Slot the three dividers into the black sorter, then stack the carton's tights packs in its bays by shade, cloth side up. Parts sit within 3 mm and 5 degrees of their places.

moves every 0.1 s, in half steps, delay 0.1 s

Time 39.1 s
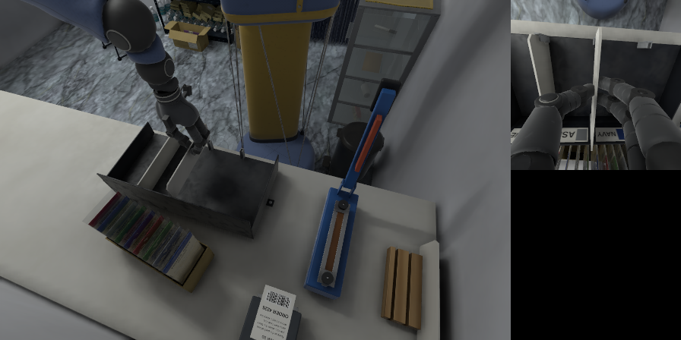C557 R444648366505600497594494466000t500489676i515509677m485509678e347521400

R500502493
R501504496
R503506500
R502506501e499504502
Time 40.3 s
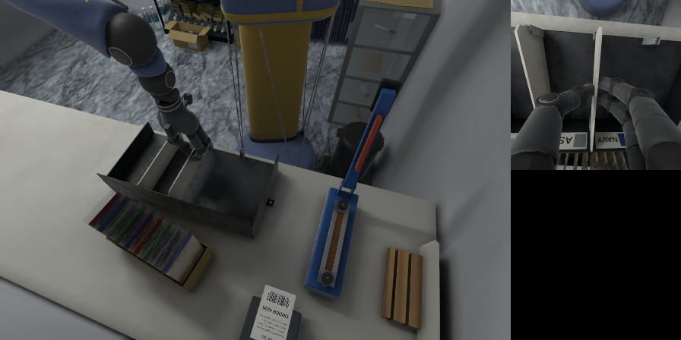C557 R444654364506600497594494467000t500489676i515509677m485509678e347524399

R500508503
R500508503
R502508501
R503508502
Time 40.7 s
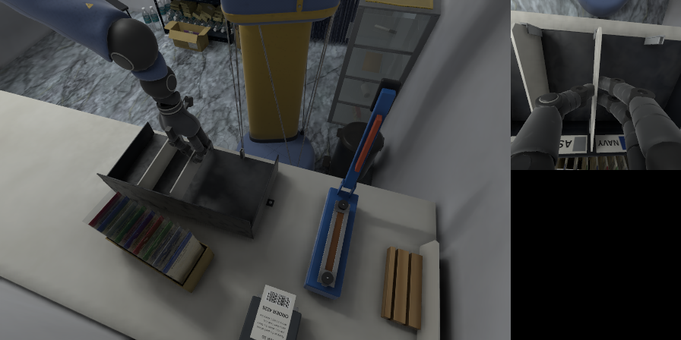C557 R444657364506600497594494467000t500489676i515509677m485509678e348525399

R503508502
R502508501
R502508501
R502508501
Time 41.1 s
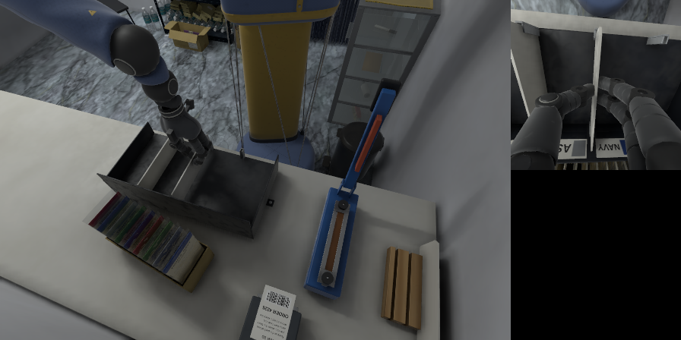C557 R444659364506600497594494467000t500489676i515509677m485509678e348527398

R503508502
R503508502
R502510501
R500508503
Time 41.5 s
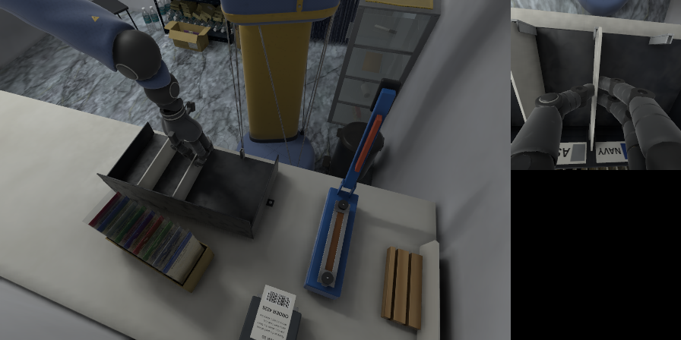C557 R444662364506600497594494467000t500489676i515509677m485509678e348528398

R500506503
R502498501
hold
hold
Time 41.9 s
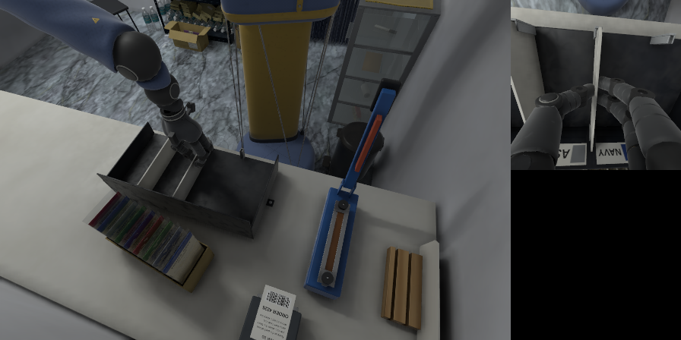C557 R444662364506600497594493467000t500489676i515509677m485509678e348529398

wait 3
Rt500511495i500492497m500491496
Rt500501500i500499500m500499500
Rt500499500i500501500m500501500
R500498503t500497500i500503500m500503500
Rt500497500i500503500m500503500
hold
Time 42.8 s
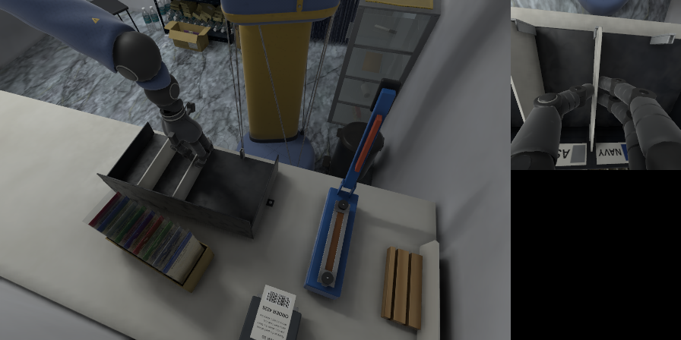C557 R444662364506600497594494467004t500486676i515512678m485512678e348529398

Rt500499500i500502500m500502500
R503496502i500502500m500503500
Rt500499500
hold
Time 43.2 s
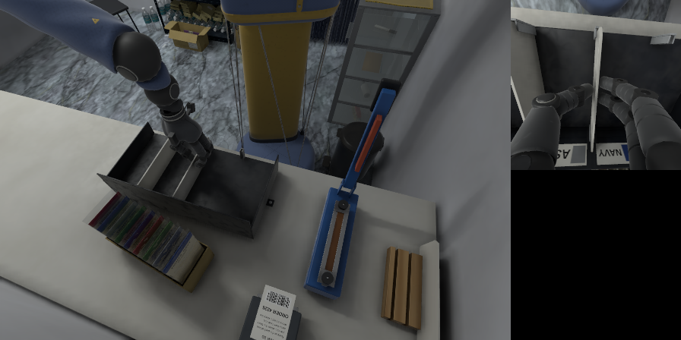C557 R444662364506600497594494467007t500485676i515514678m485515678e348529398

Ri500501500
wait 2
R502492501t500492500i500508500m500508500
R502486501t500483500i500516500m500516500
R503474502t500483500i500516500m500516500
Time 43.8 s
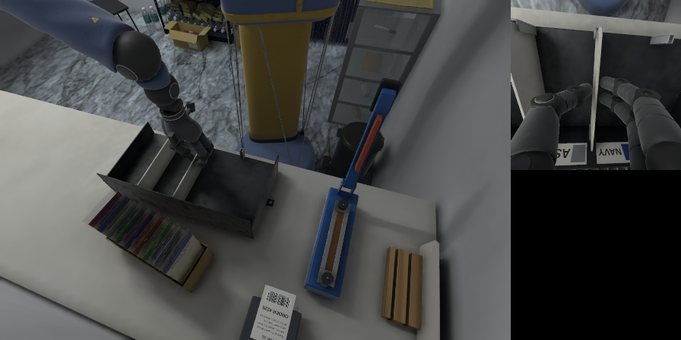C557 R444661364506600497594493467021t500477676i515521678m485521678e348528398

R503466502t500489500i500512500
R511458498
R521454491
R544452477e529470469
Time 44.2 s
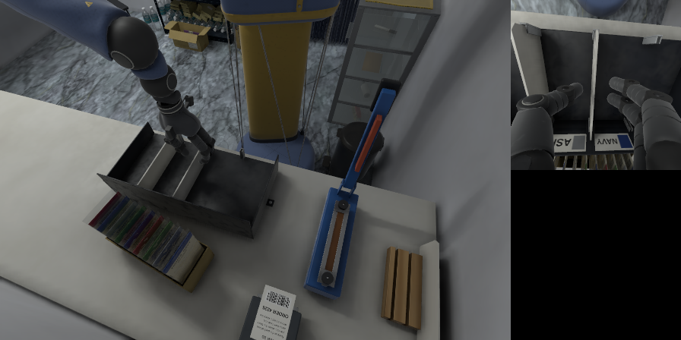C557 R445654364506600496594493467043t500466676i515532678m485532678e347526399

R563454464e548470451
R581456455e566472436
R592460451e569476434
R596466448501500498500e577480434
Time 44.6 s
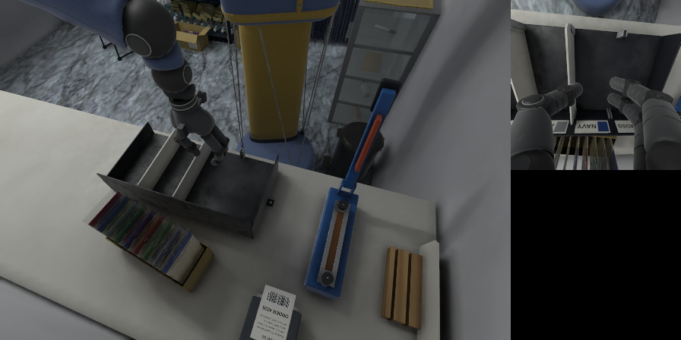C557 R461644354506600497594494467044t500466676i515533678m485532678e362518385

R596468448e576484439
R597474447500500497500e575490443
R599482448498500496500e575498448
R602488448498500496500e572502451
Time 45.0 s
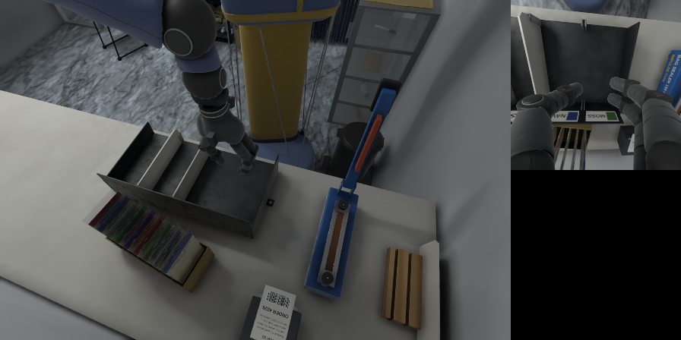C557 R478640344507600498594493466044t500466676i515533678m485532678e375515375

R602492448497500493500e574508455
R601500449e576514456
R603502449497500493500e579514458
R605504450497500493500
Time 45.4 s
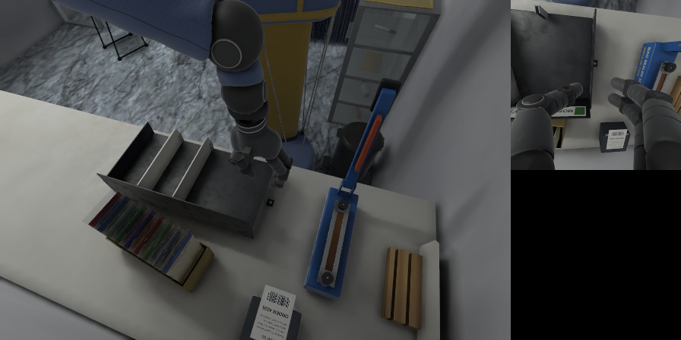C557 R499639332510599497594490467044t500466676i515533678m485532678e392515364

R603502449496500495500
R603504449496500495500
R603504449496500492500e580518471
R601504449e580518474
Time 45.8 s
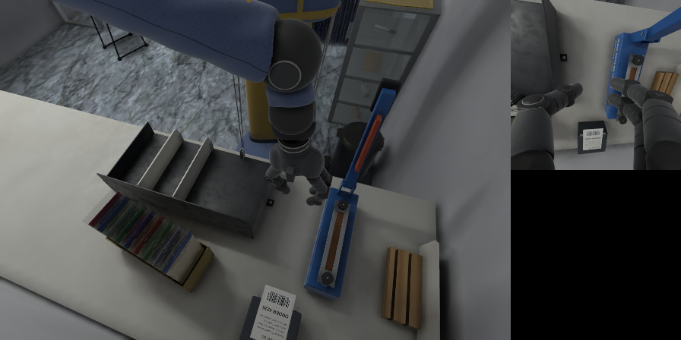C557 R521640320514599496593486467044t500466676i515533678m485532678e410519355

R603504449496500495500e584518476
R603508449496500492500e584526479
R602510448496500492500e582526482
R598514450495502494500e585530485
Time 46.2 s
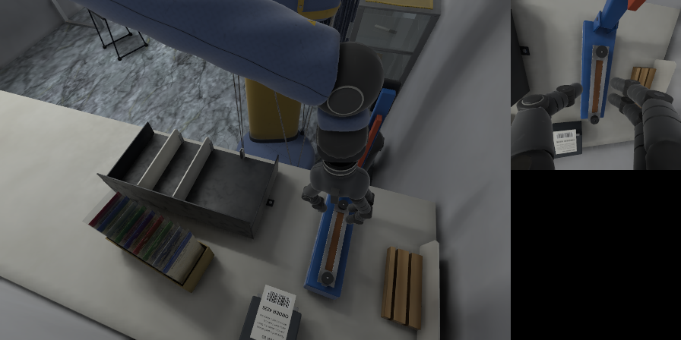C557 R542642309518598495593481467044t500466676i515533678m485532678e429522350

R601520449495502494500e593530488
R599522448495500494500
R599524448496500492500
R598528450496500492500
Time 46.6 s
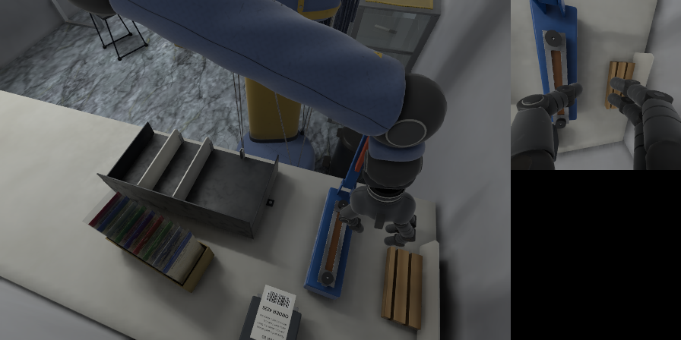C557 R563646297522597493592477467044t500466676i515533678m485532678e448527347

R597532451495500494500
R593530453493500493500e595538504
R587528454495502494500
R571522460495502494500
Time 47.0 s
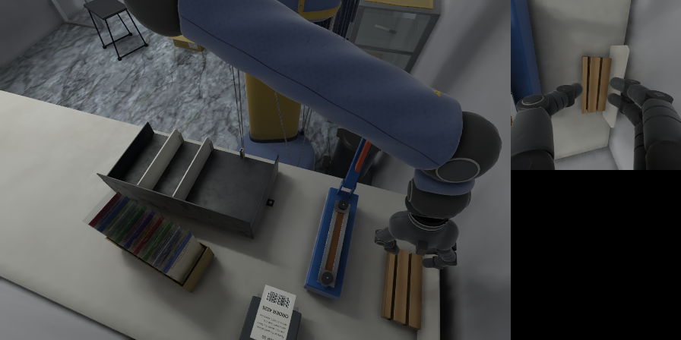C557 R584654285527596491590472467044t500466676i515533678m485532678e473537348

R557518472
R536512481495500496500
R521506488
R509502494
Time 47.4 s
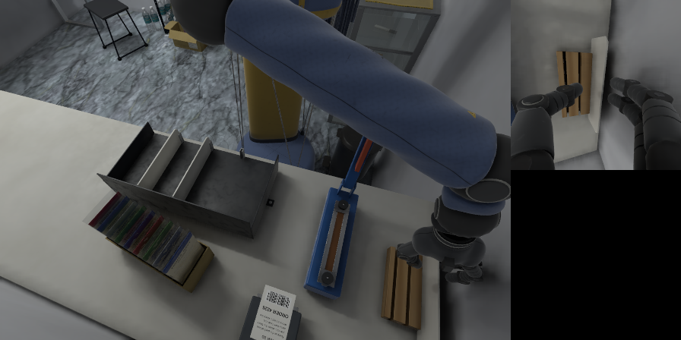C557 R593657280529595490589469468044t500466676i515533678m485532678e483541349

hold
hold
hold
hold
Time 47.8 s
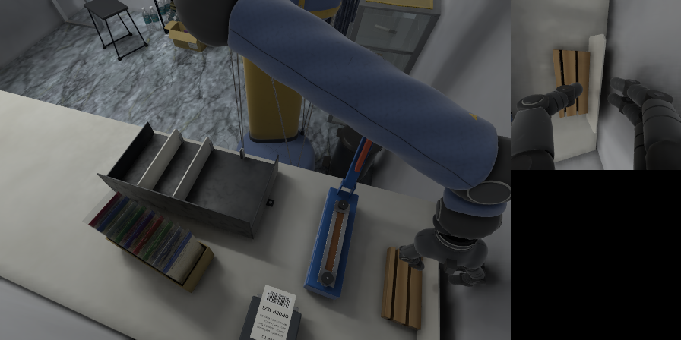C557 R594657280529595489589469468044t500466676i515533678m485532678e483541349

hold
R498498503
hold
hold
hold
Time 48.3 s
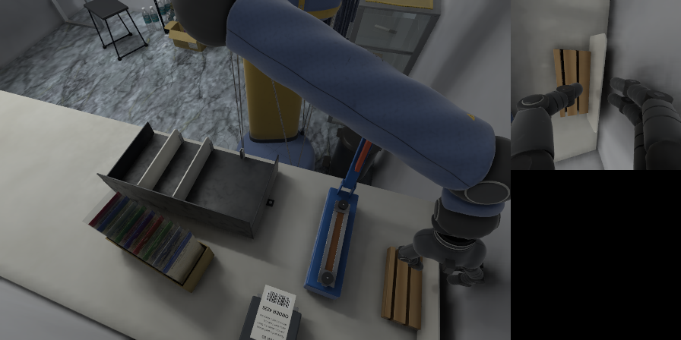C557 R593657280529595489589469468044t500466676i515533678m485532678e483541349

R503502502
R503508502
R506516502
R506520499500502500500
R507526500
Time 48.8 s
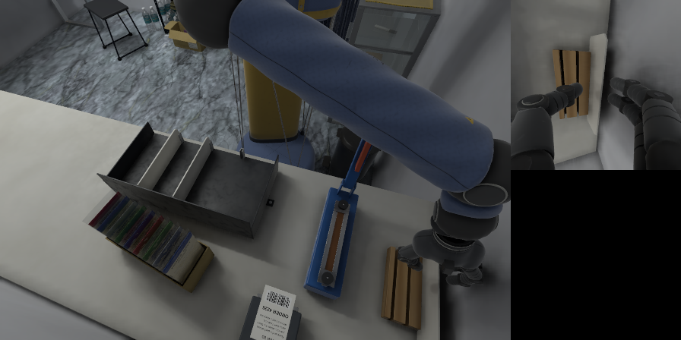C557 R594659280529595489589469468044t500466676i515533678m485532678e484543350

R507530500
R506530502500500503500
R503526502e530516509
R503518502
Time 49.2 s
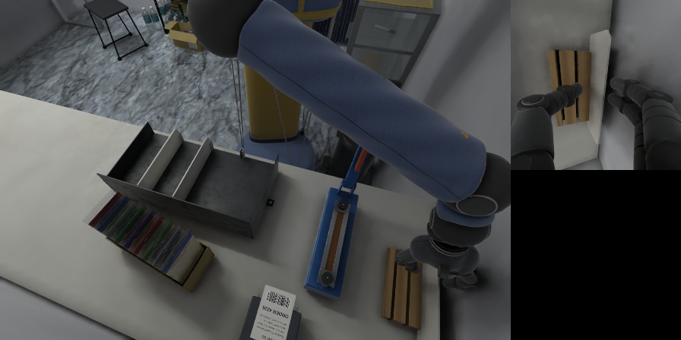C557 R595666279528595490589470467044t500466676i515533678m485532678e489548351

R502510501499500502500t500504500i500496500m500496500
R502502504500500503500m500495500
R500498503502500504500t500504500i500495500m500495500
R502494501501500506500t500504500i500496500m500495500
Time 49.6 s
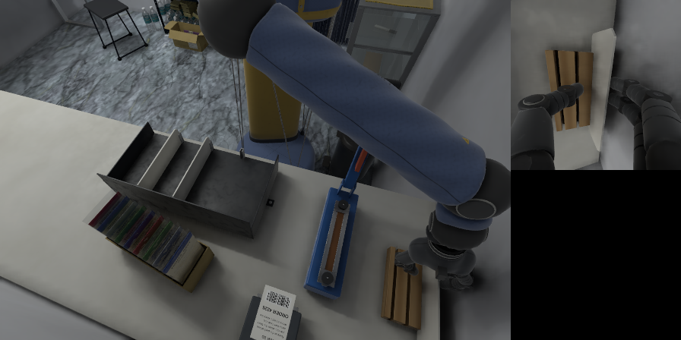C557 R595669279527596490590471467039t500469676i515530678m485530678e490548351

R502494501501500508500t500504500i500496500m500495500
R502494501501500508500t500504500i500496500m500495500
R503496502503500507500t500504500i500496500m500495500
R500496503503500507500t500504500i500496500m500495500
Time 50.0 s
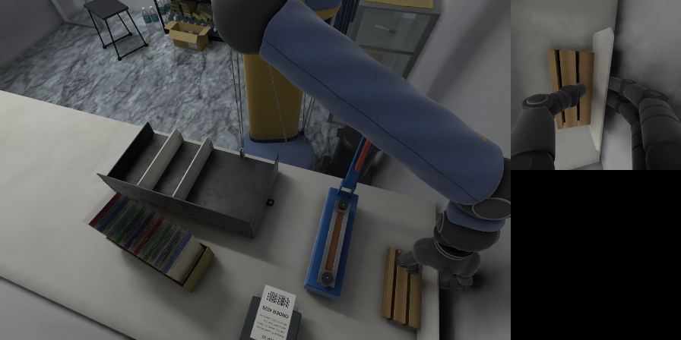C557 R596668279522597492591476466028t500474676i515525678m485524678e497547353

R500496503503500507500t500504500i500496500m500495500
R500494503501500506500t500504500i500496500m500495500
R500496503501500506500t500504500i500496500m500495500
Rt500504500i500496500m500495500
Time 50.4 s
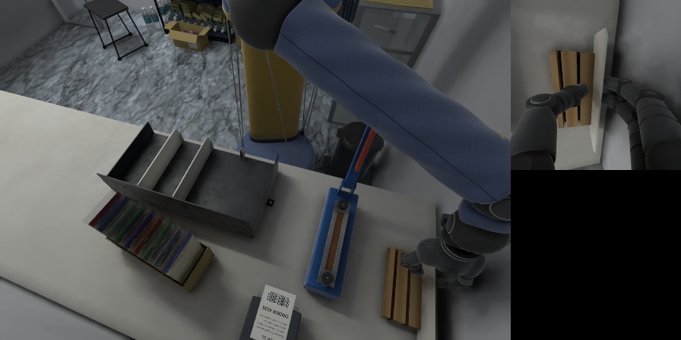C557 R596668279519598493592480466019t500478676i515521678m485519678e502547355

Rt500504500i500496500m500495500
Rt500504500i500496500m500494499
Rt500504500i500496500m500494499
Rt500504500i500496500m500495500
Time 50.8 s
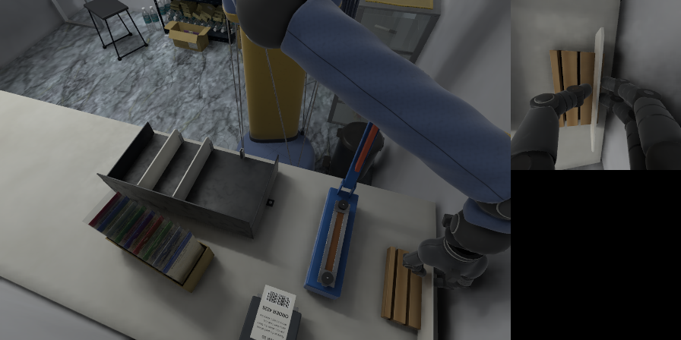C557 R596668279517598493592481466008t500483676i515516678m485512678e504547355

Rt500504500i500496500m500501500
Rt500504500i500496500m500501500
Rt500504500i500496500
Rt500499500i500495500
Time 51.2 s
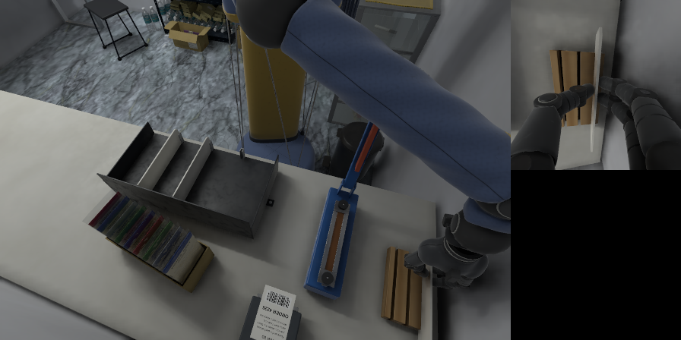C557 R596668279517598493592481466002t500488677i515512678m485512678e504547355

R498496503t500503499i500497499m500496499
Rt500511495i500492496m500490496
Rt500519490i500487493m500485493
R499498504t500520490i500485493m500485493
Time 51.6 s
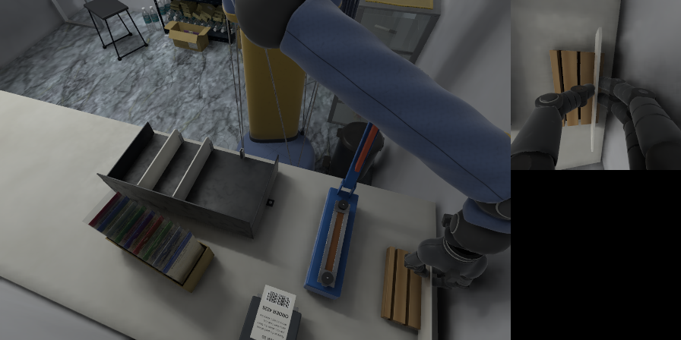C557 R595668279517598493592481466000t500489676i515511678m485511678e503547355

Rm500485493
R499492504
R500484503
R500466503
R500448503
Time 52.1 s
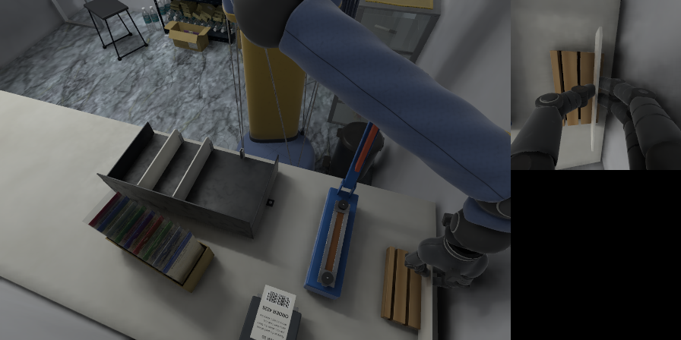C557 R595666279517598493592481466000t500490676i515510677m485510677e502545355

R492432504
R483424507499500502500
R459428512e448448483
R436438521499498504500
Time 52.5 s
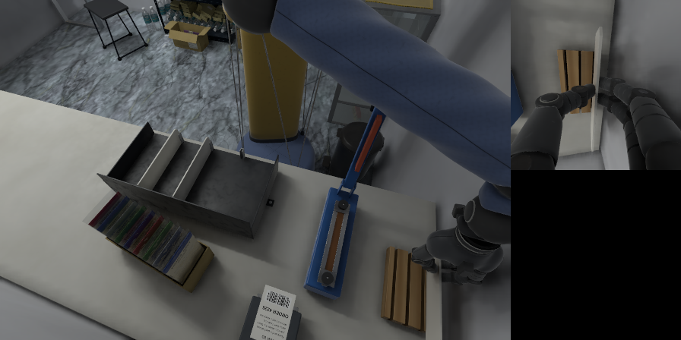C557 R593652280517598492592482466000t500490676i515510677m485510677e494535352

R411448525498498506500
R402454530498498506500
R393456532498498506500e397456485
R395458533499496509500e404452493
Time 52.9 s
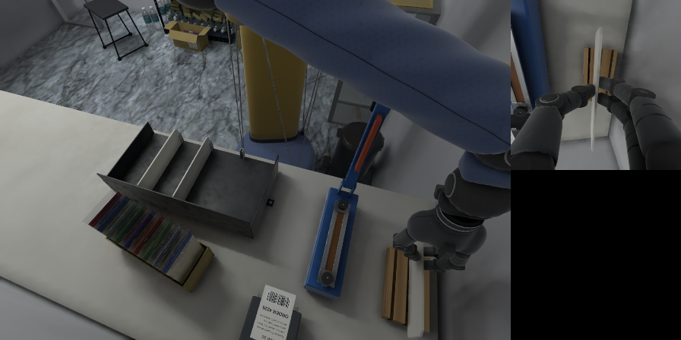C557 R578643284514599491593484468000t500490676i515510677m485510677e477527348

R395458533499496509500e414454497
R397460537499498509500e408462501
R398460540500498507500e409466503
R403464546500498507500e411470507
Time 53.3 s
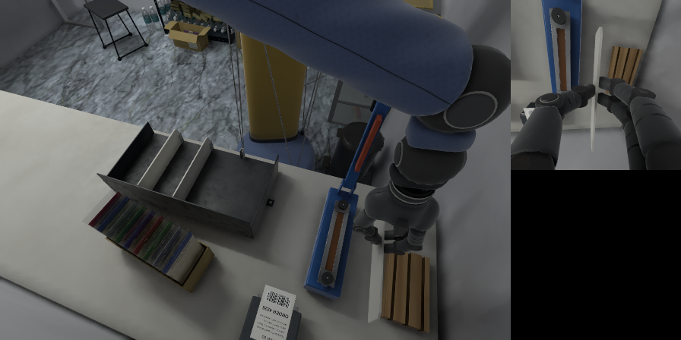C557 R553634292509599488595488470000t500490676i515510677m485510677e450514348

R405470553e413470511
R408474559501500506500
R409478568504500505500
R415482574
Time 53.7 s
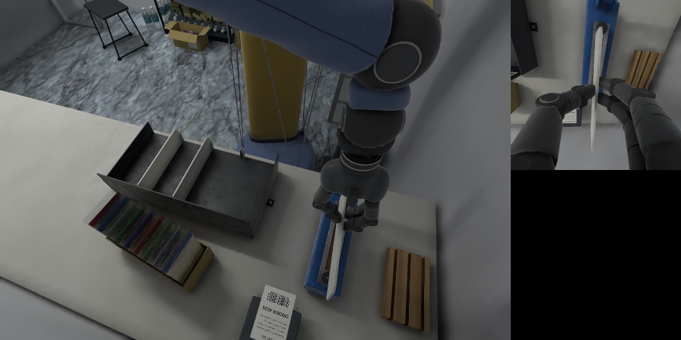C557 R536628302506599487595490471000t500490676i515510677m485510677e435509351

R417486578e416486521
R417488581505502504500e416486524
R416490583e417492527
R417494581505502504500e415496530
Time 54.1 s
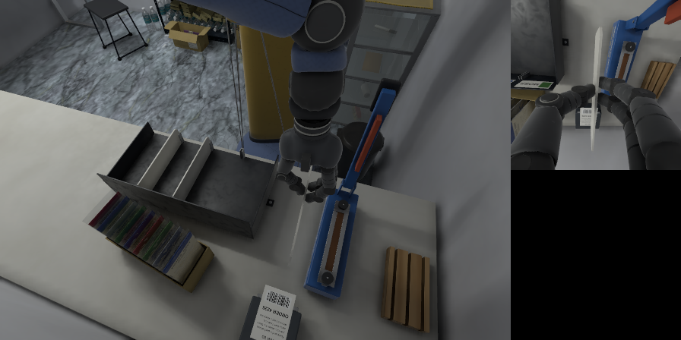C557 R516625320504599489595492470000t500490676i515510677m485510677e412505357

R416500580e415498533
R416508580506502502500
R417514578506502502500
R417520578507502500500
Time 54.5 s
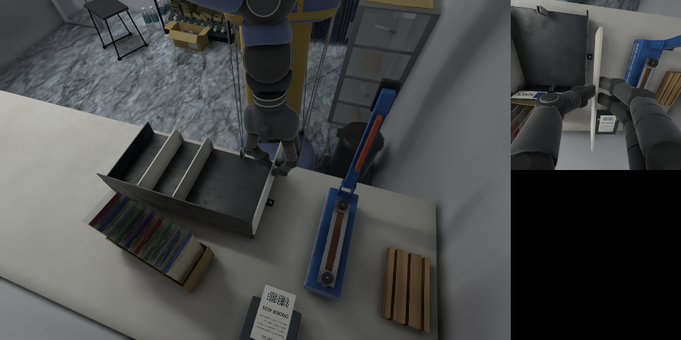C557 R498626336504600491595494469000t500490676i515510677m485510677e394505365

R421524576507502500500e416520541
R422528574507502500500e420522543
R429532567507502500500e429526540
R442536557
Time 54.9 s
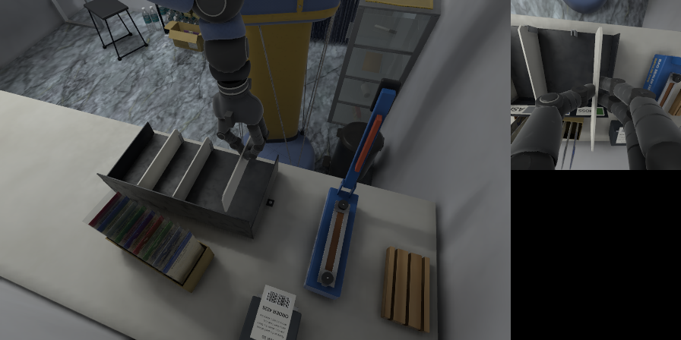C557 R482632352504600495594494467000t500490676i515510677m485510677e378509373

R458540538504502501500
R474544523
R486544512
R496540502
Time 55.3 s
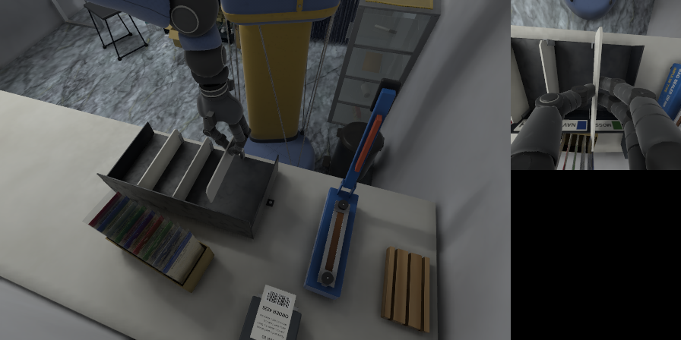C557 R473641359504600498594495466000t500490676i515510677m485510677e372516376

R498530499
R500520500e497512500
R502508501
hold
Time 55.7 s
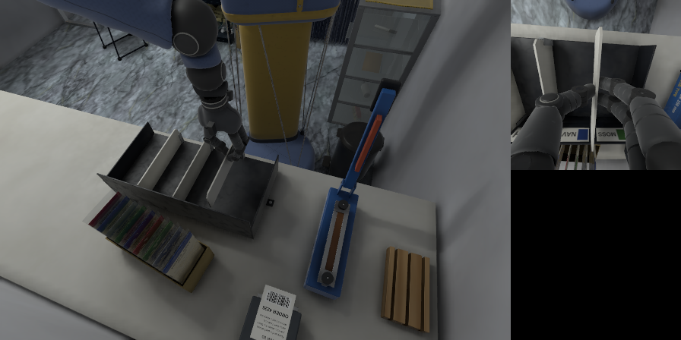C557 R472647359504600498594495466000t500490676i515510677m485510677e372519376

hold
R502498501
R502498501
hold
R503496502
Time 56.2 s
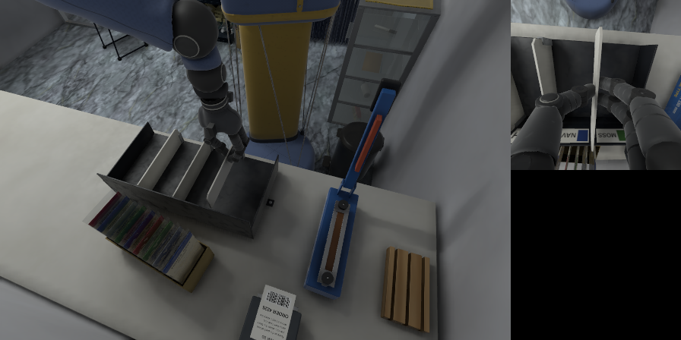C557 R472648358504600498594495466000t500490676i515510677m485510677e372519376

R506496502
R506496502
hold
hold
hold
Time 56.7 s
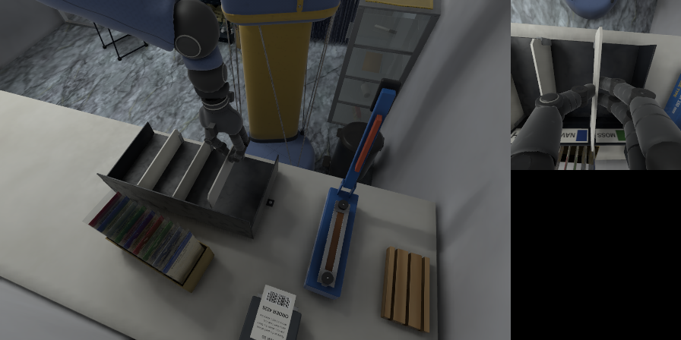C557 R473647358504600498594495466000t500490676i515510677m485510677e373519375

hold
R502498501
R501498498
R501500496500500497500
R500500493
R497500493
